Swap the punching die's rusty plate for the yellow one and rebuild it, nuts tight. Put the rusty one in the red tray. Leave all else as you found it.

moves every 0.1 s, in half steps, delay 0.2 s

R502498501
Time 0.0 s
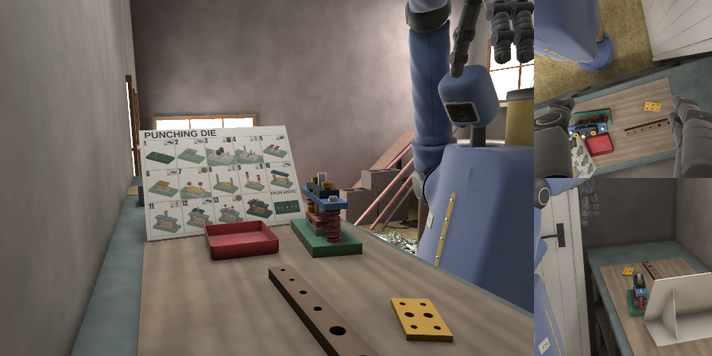C508 R590472407500600500494500400152t500408677i515590678m485590678e615422521

hold
R502498500500504500500
R502500500500510498500
R501500498500516498500
R500502498499522496500
R498502499501530496500
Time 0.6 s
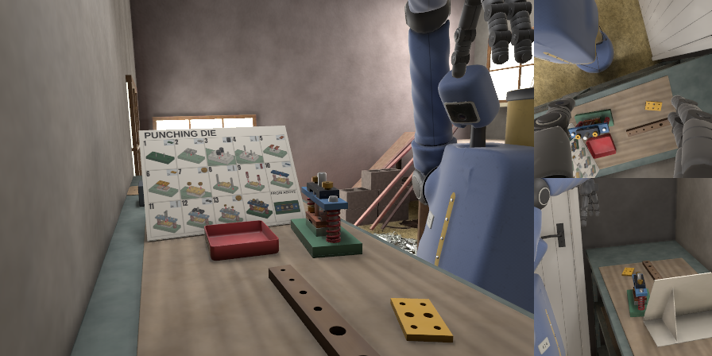C508 R590472407501600499489500401152t500408677i515590678m485590678e615422521

R495502497501536494500
R495504495501542494500
R493506496501548494500
R492506494500552492500
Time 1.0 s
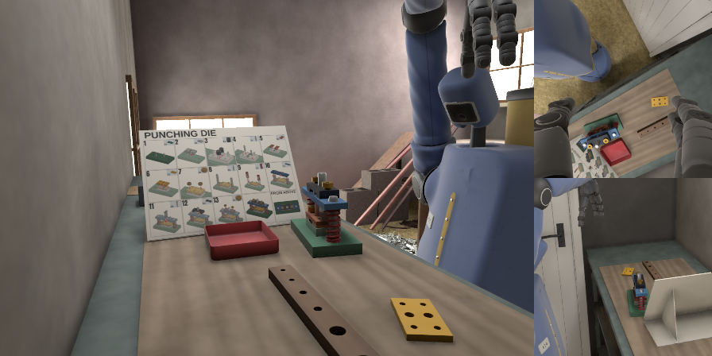C508 R589473406505600499466501406152t500408677i515590678m485590678e613422523

R488506495500558492500
R485508496502564491500
R480508495502570491500
R476510495502572491500
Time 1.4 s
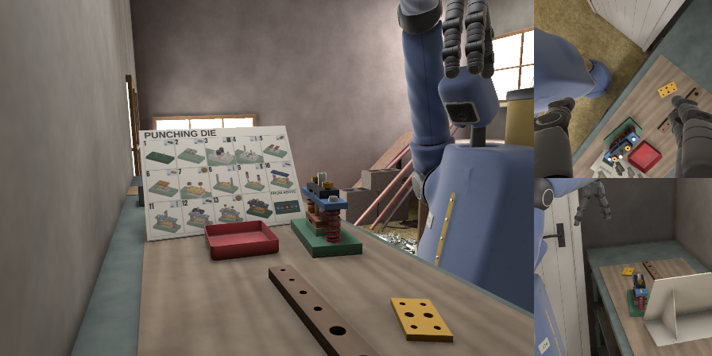C508 R586475405511599497432505427152t500408677i515590678m485590678e611421525

R472512496504576491500
R471514499506580490500
R465516500506584490500
R462518503506586490500
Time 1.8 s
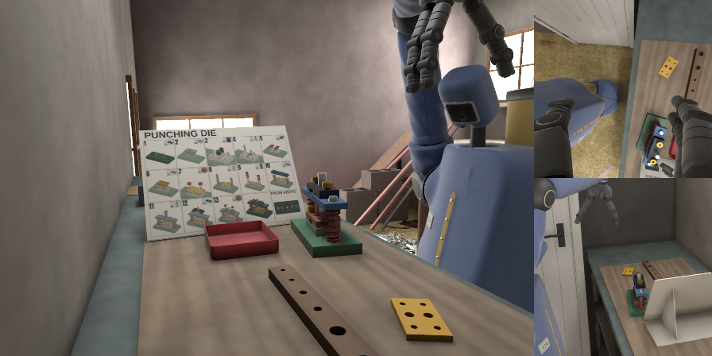C508 R580477404516598493405514473152t500408677i515590678m485590678e608421528

R456518507508588490500
R453520511510588491500
R452524516510588491500
R451524520510590491500
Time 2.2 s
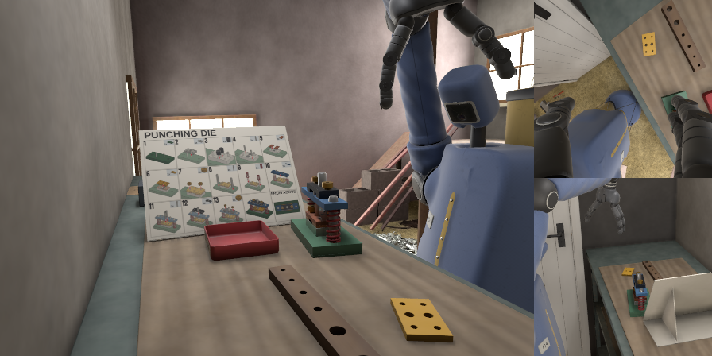C508 R571482405519597488410522537152t500408677i515590678m485590678e605421533

R446526525511590493500e486498526
R445528530513590495500
R447530536513590495500
R450528541513588495500
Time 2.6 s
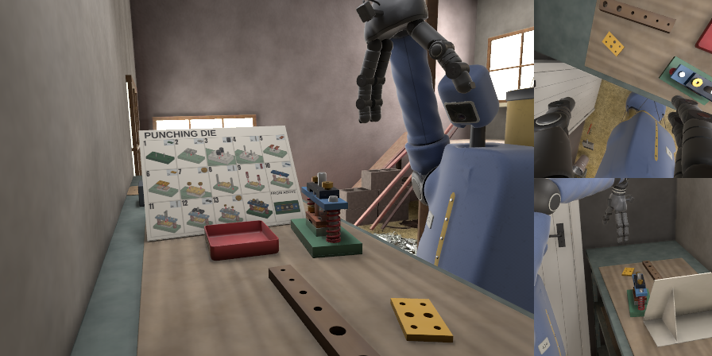C508 R560488410517597484453522585152t500408677i515590678m485590678e602421538

R451528545514584497500
R454528546514582497500e489502515
R457528550514578497500e487504515
R459526553514574499500e489502515
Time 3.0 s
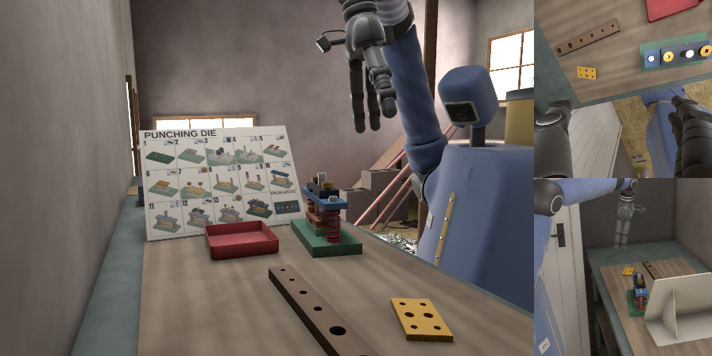C508 R548494419512598484515514598152t500408677i515590678m485590678e599421543

R464524554515572501500e493500512
R468522553513568501500
R472520552513562501500
R476518553513558501500
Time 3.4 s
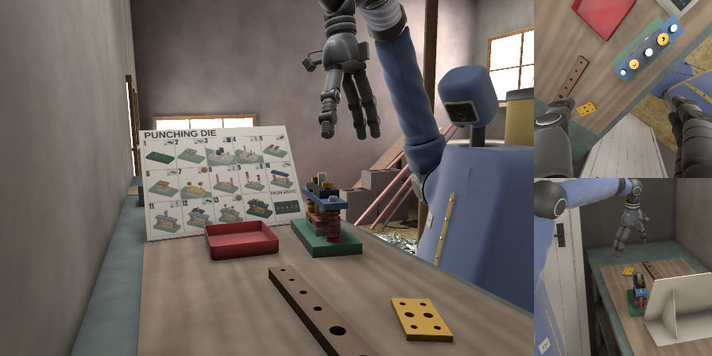C508 R540500431506599488565505576152t500408677i515590678m485590678e595421548

R481516548513552501500e495502503
R484514543511546502500e492504502
R487512538511540502500e494504501
R490508535509534502500
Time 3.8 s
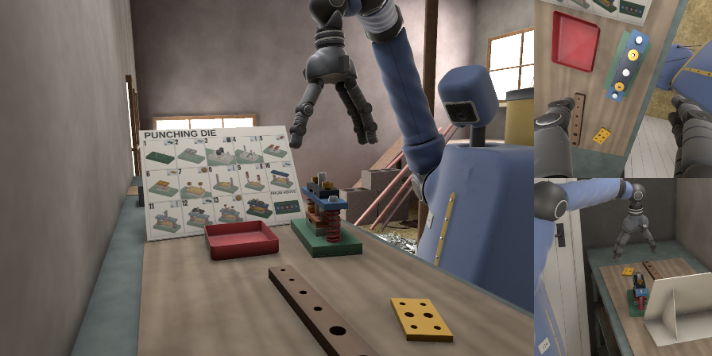C508 R534504442503600493590501543152t500408677i515590678m485590678e593422551

R493506529507528502500
R495506522507522502500
R497504515504516501500
R500502508504510501500
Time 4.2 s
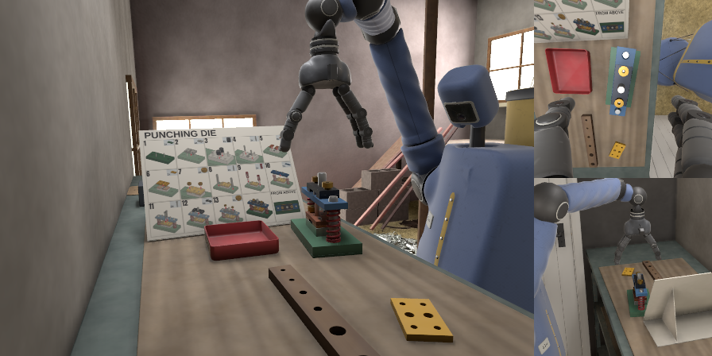C508 R532506450501600498598500520152t500408677i515590678m485590678e592422553

hold
hold
R501498498500500500500
hold
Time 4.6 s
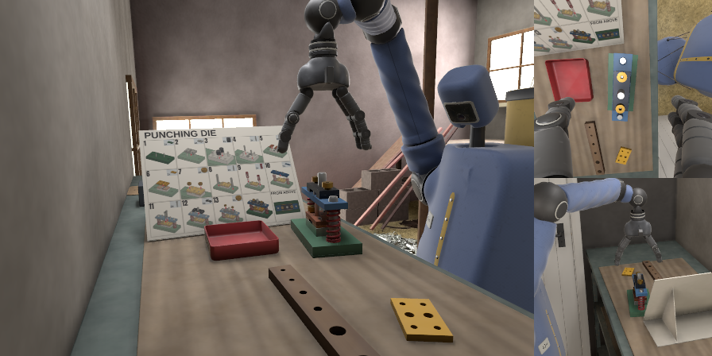C508 R531507452500600500599500514152t500408677i515590678m485590678e593422553

hold
hold
R503498497
R505496497
hold
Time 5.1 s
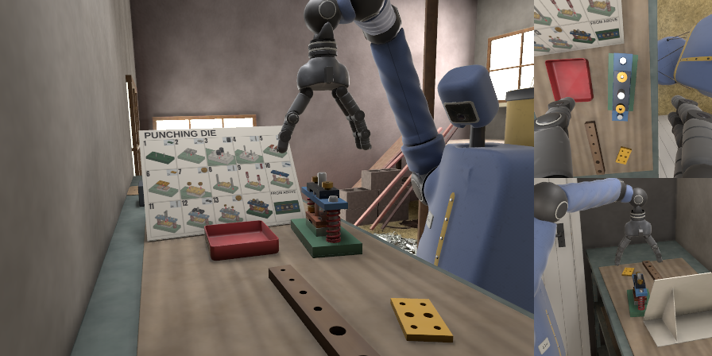C508 R531507452500600500599500514152t500408677i515590678m485590678e593422553

hold
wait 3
R503500497e486498503
Re479492505
Re477486508
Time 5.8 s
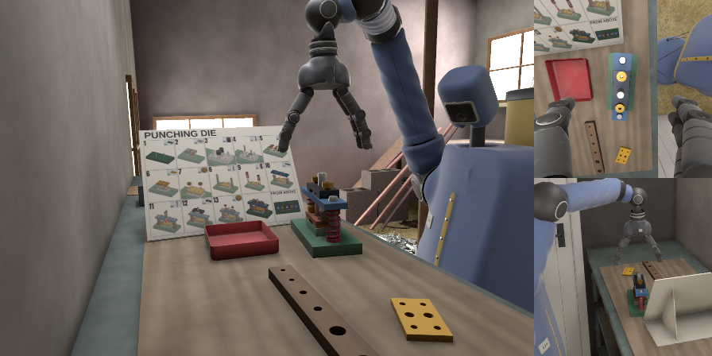C508 R531507451500600500599500514152t500408677i515590678m485590678e593422552

Re477484508
Re473480509
Re471478509
R502500500e469476510
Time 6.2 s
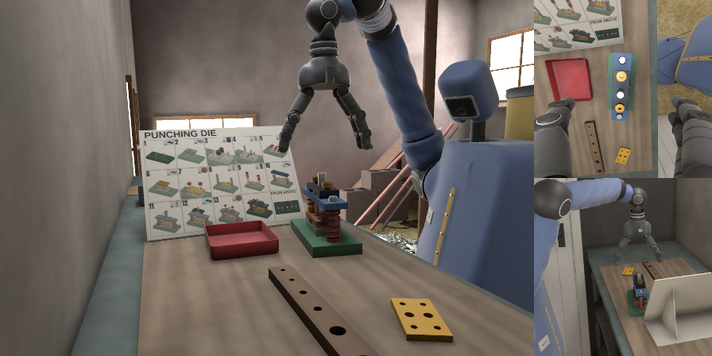C508 R531507451500600500599500514152t500408677i515590678m485590678e589419554

Re467476510
Re467474508
Re467472508
Re467472508
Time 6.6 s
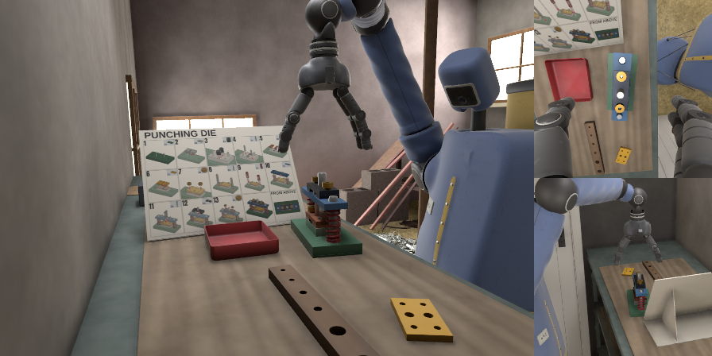C508 R531507451500600500599500514152t500408677i515590678m485590678e583414556

Re468474506
R501498498e470476505
Re472476505
Re472476505
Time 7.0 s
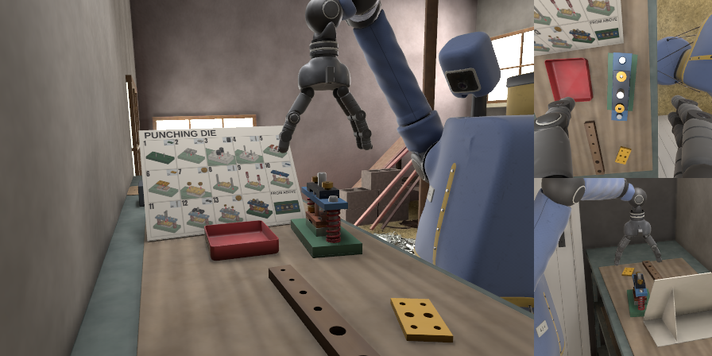C508 R531507451500600500599500514152t500408677i515590678m485590678e577408557

Re472476503
Re474474502
Re476478502
Re480484501
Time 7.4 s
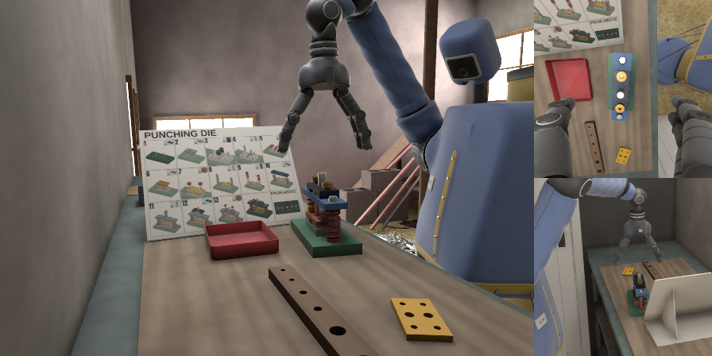C508 R531507451500600500599500514152t500408677i515590678m485590678e572402558

R504496499e486488501
Re490490500
hold
R501498498
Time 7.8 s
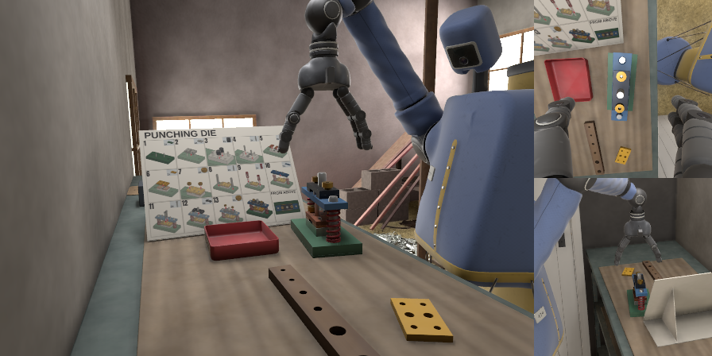C508 R531507451500600500599500514152t500408677i515590678m485590678e568398558

hold
hold
hold
R502498500
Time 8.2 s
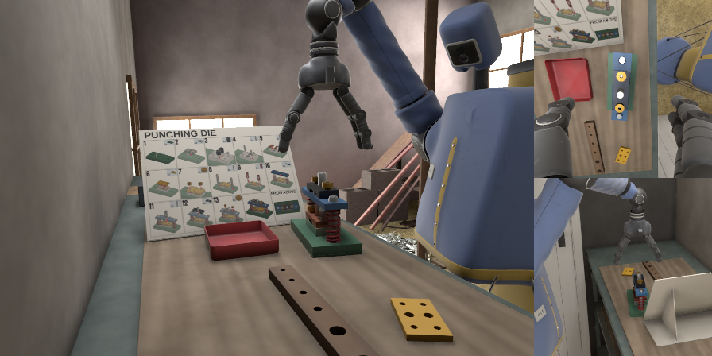C508 R531507451500600500599500514152t500408677i515590678m485590678e568397558

R500498502 B500500501
R499498504500502500500 B500500503
R498498507 B500500505
R498498509500502500500 B500500507
R497498513500504500500 B500500508
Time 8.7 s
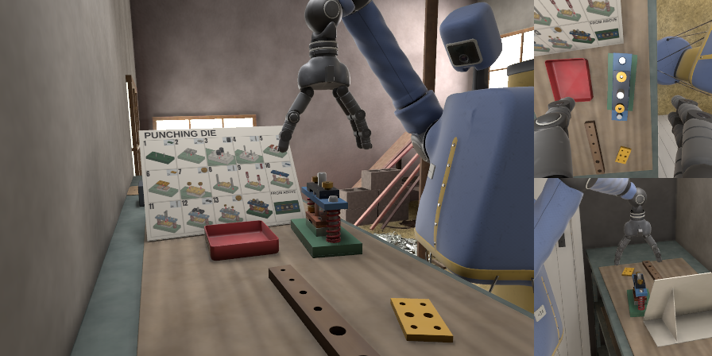C508 R531507452500600500599500514152t500408677i515590678m485590678e567397558

R496498515500504500500 B500500510
R492498518500504500500 B500500512
R491498521500506500500 B500500513
R492498525500506502500 B500500514
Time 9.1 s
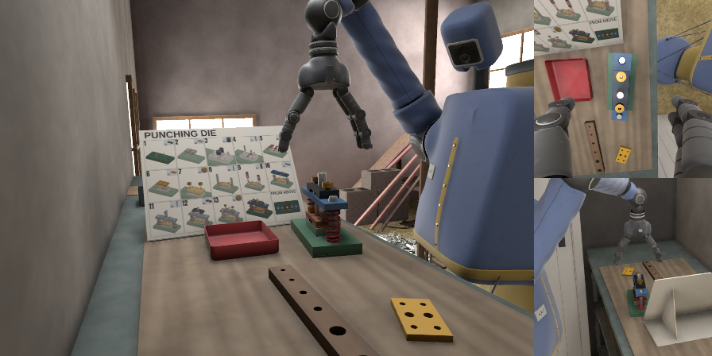C508 R531507452500600500599500514152t500408677i515590678m485590678e566398559

R490498527500506502500 B500500516
R490498527502508500500 B500500518
R487498530502508500500 B500500519
R488498534500508500500 B500500520
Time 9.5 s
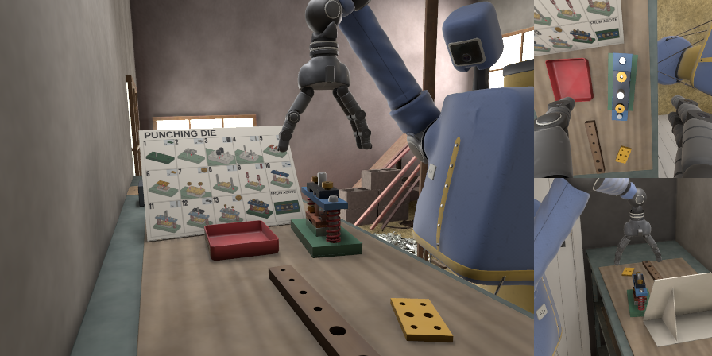C508 R531507452500600499599500514152t500408677i515590678m485590678e563398560

R488498536500508500500e500496533 B500500521
R487496538500508500500e501496531 B500500522
R487496538502508501500 B500500522
R485500539502510500500 B500500523
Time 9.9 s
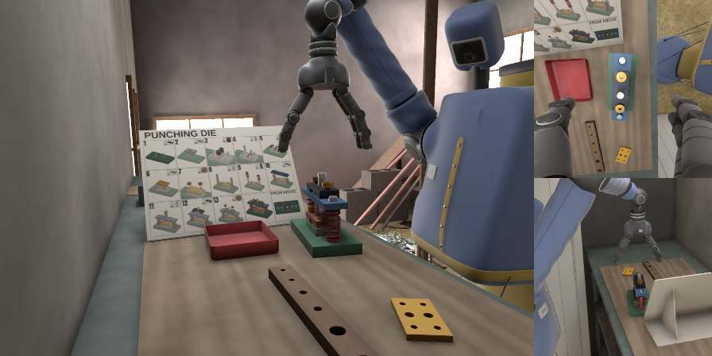C508 R531507452500600499599500514152t500408677i515590678m485590678e559398561

R483498539500510500500 B500500524
R483498541500510500500 B500500525
R486496543500510500500 B500500525
R486498543500510500500 B500500525
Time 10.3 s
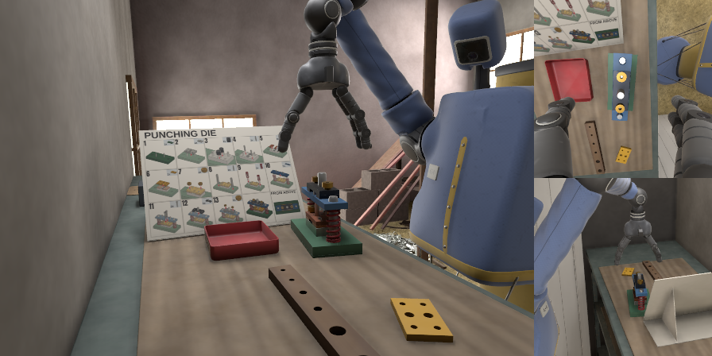C508 R531507452500600500599500514152t500408677i515590678m485590678e554398561

R484498543500510502500e501500537 B500500525
R484498543502510501500e504500534 B500500525
R486498543502510500500e501502537 B500500525
R486498543500510500500 B500500525
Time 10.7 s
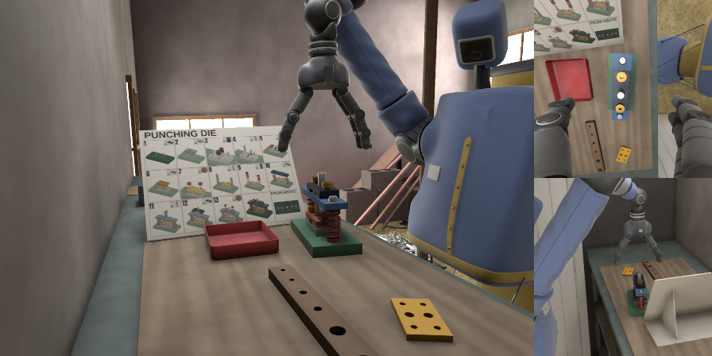C508 R531507452500600499599500513152t500408677i515590678m485590678e549399563

R483498541500510500500 B500500524
R485498541502510500500 B500500524
R485498539502510500500 B500500523
R486498536500508502500 B500500523
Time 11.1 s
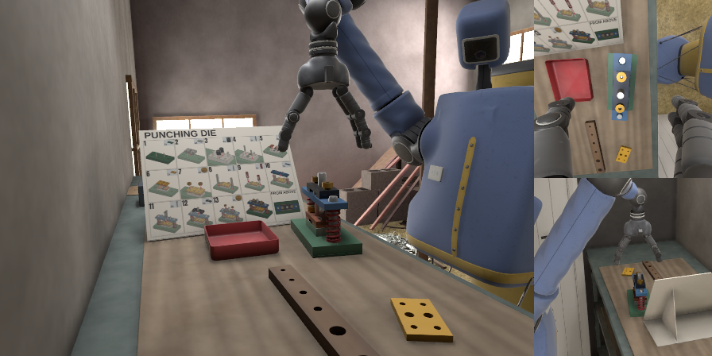C508 R531507452500600499599500513152t500408677i515590678m485590678e545400563

R486498536500508502500 B500500522
R488498536500508500500e502502533 B500500521
R490498533502508500500e501502531 B500500519
R491496531500508500500e499504529 B500500518
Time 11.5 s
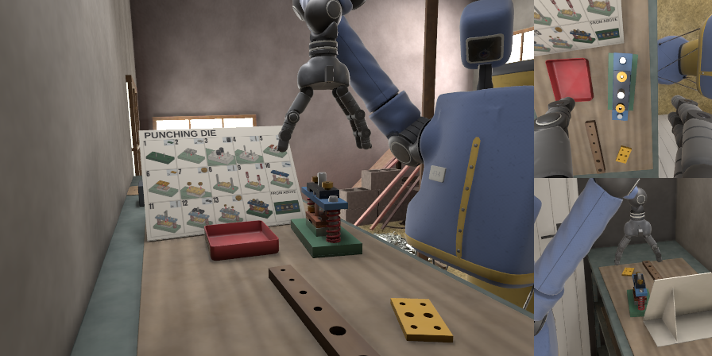C508 R531507451500600500599500514152t500408677i515590678m485590678e540401563

R490498527500506502500 B500500517
R490498527500506502500 B500500516
R494498524502506500500 B500500514
R495498520 B500500512
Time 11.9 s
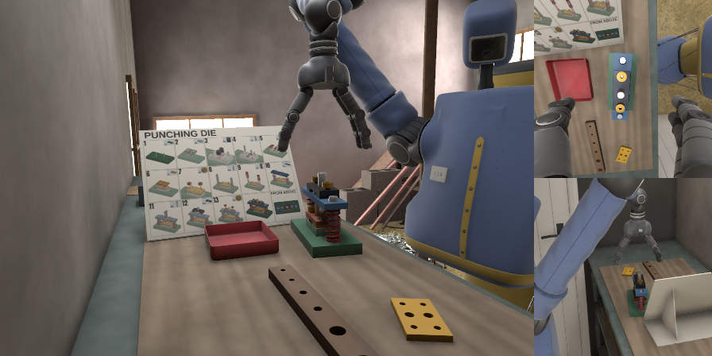C508 R531507451500600499599500514152t500408677i515590678m485590678e537401563

R494498518500504500500 B500500511
R496498515500504500500 B500500510
R497496513500504500500 B500500508
R500498508 B500500506
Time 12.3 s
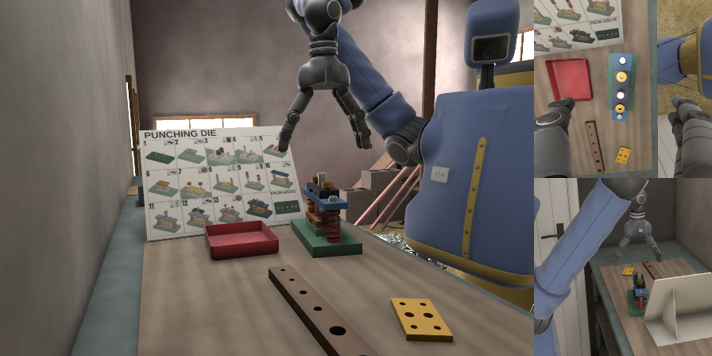C508 R531507451500600500599500514152t500408677i515590678m485590678e534402563

R501498506 B500500504
R500498502
hold
R502498500
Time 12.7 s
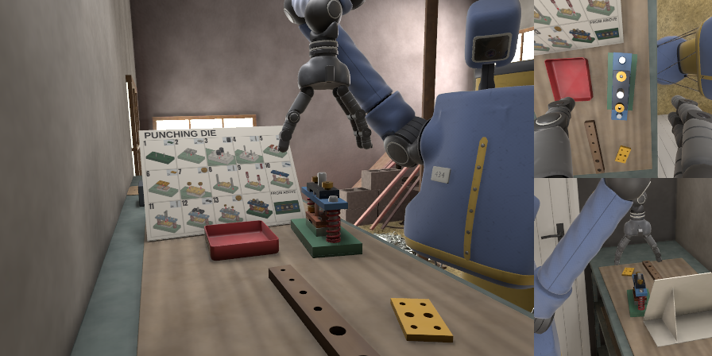C508 R531507451500600500599500514152t500408677i515590678m485590678e533403563

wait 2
Rt500507500i500494500m500494500
Rt500512500i500488500m500488500
Rt500511500i500489500m500489500
Rt500509499i500490499m500490499
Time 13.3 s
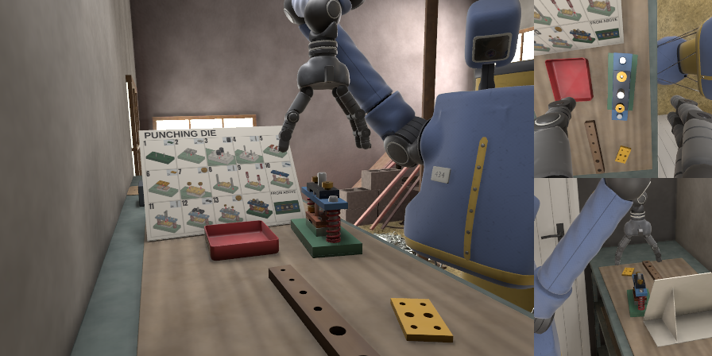C508 R531507451500600500599500514152t500412677i515587679m485587679e533403563

Rt500507499i500489499m500490499
Rt500506500i500489500m500489500
Rt500506500i500488500m500488500
Rt500507500i500487500m500488500
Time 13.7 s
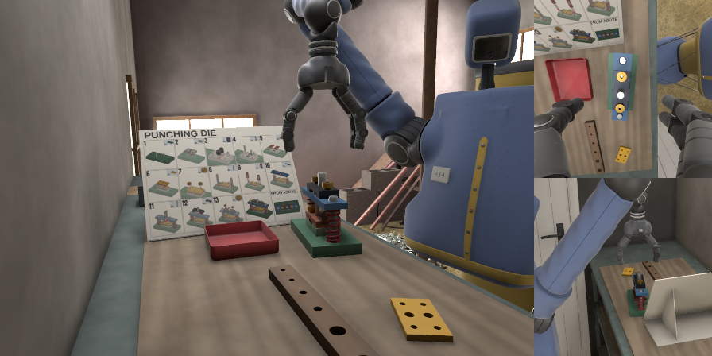C508 R531507451500600500599500514125t500424676i515572678m485572678e533403563

Rt500508500i500488500m500488500
Rt500508500i500488500m500488500
Rt500508500i500488500m500488500
Rt500509500i500495500m500490500
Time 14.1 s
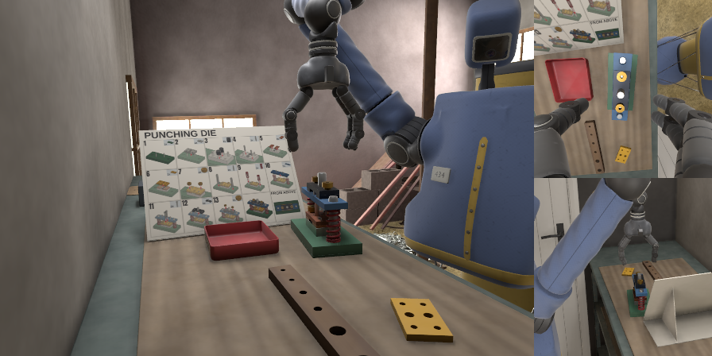C508 R531507451500600500599500514102t500433677i515557678m485558678e533403563

Rt500509500i500495500m500495500
Rt500510500i500496500m500496500
Rt500510500m500498500
Rt500501500m500497500
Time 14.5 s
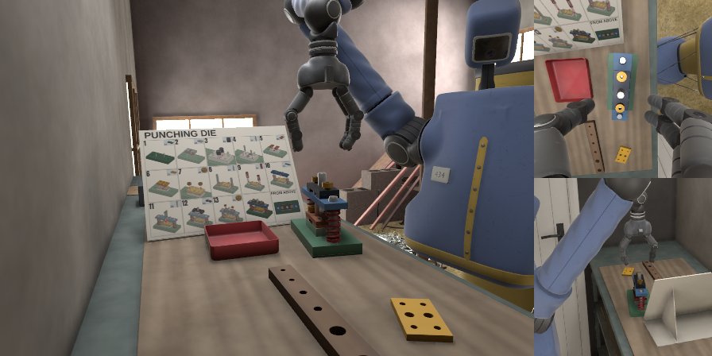C508 R531507451500600500599500514083t500443677i515549678m485548678e533403563

Rt500509499i500491499m500491499
Rt500501500i500499500m500499500
Rt500512499i500493499m500493499
Rt500501500i500504500m500504500
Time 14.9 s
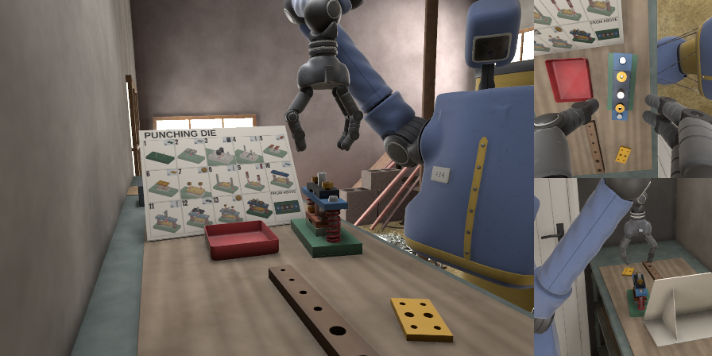C508 R531507451500600500599500514069t500451676i515543678m485542678e533403563

R504500499
R502502500i500505501m500505501
R502502500
R502502500t500499500
